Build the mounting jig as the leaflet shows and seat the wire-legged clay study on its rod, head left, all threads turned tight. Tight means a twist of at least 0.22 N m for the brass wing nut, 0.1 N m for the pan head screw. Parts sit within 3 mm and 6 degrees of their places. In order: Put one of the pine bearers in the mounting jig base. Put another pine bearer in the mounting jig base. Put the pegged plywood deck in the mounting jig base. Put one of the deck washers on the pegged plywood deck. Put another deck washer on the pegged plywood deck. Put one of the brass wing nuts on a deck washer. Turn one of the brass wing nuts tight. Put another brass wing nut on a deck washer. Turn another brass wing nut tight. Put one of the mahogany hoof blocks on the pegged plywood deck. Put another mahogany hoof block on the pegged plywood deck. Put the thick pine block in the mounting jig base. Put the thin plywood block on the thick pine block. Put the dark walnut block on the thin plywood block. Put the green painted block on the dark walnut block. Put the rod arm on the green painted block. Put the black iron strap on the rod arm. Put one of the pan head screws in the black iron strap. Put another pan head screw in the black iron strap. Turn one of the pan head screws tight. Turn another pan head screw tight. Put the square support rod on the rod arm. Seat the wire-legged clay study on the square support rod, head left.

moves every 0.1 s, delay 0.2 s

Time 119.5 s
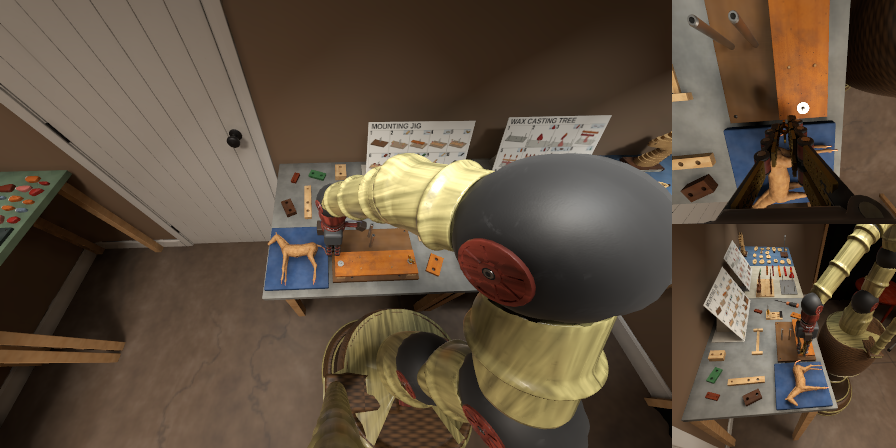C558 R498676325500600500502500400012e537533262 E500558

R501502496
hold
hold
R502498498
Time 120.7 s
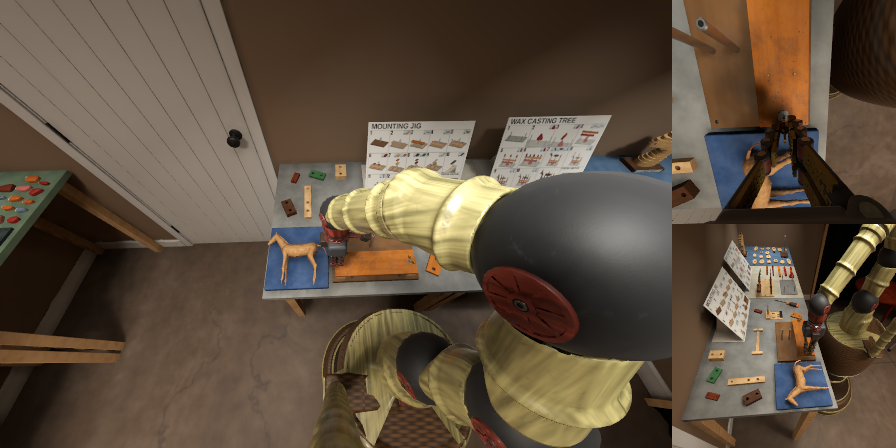C558 R500678322501600499503499400012e537533261 E500558

R506500500500501500500
R506500499
R505501499
R504502499
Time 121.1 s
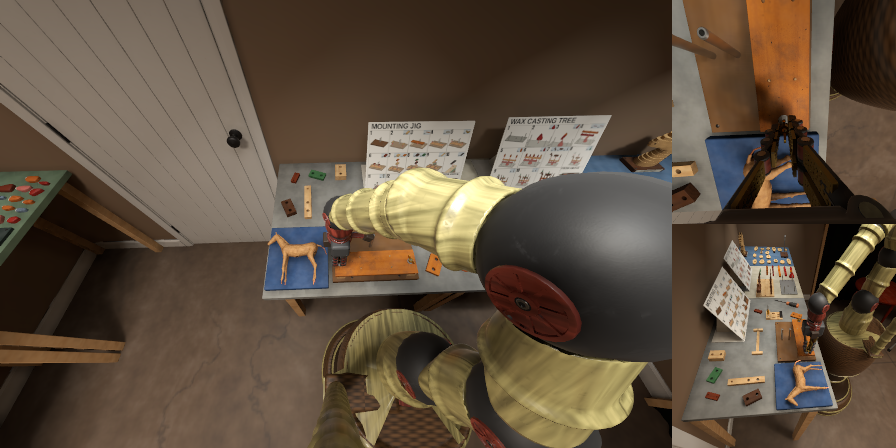C558 R502679322500600498502498400012e538533261 E500558

R503503499
R502503499
R501504499
R501503499
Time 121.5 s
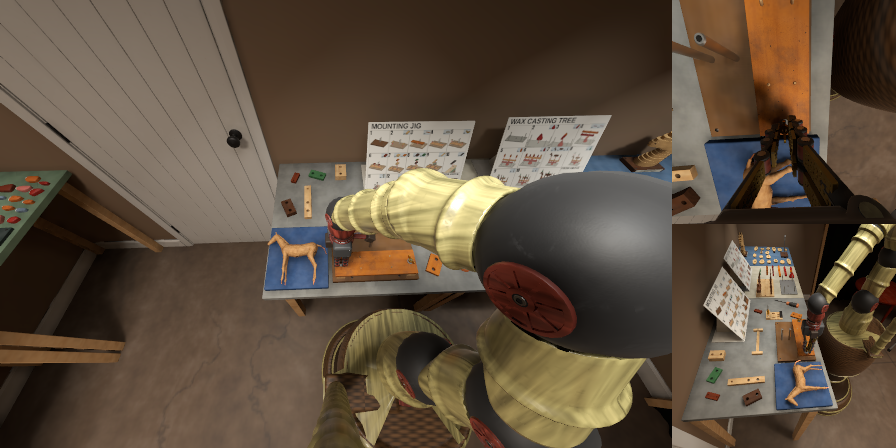C558 R503681322501600498502498400012e537533262 E500558

R501502499
hold
hold
R502499498500503500500
